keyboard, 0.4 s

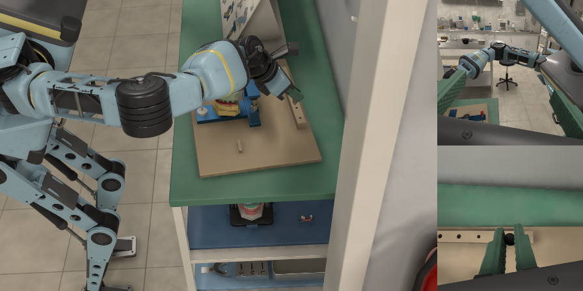R 136 883 1059, 60 77 21, 33 0 -94, 12. L -181 541 1382, -12 7 -99, -97 18 13, 110. Camera 990, -4 70 71, 100 6 0

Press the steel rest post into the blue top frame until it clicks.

R> a61 r43 w32 x12
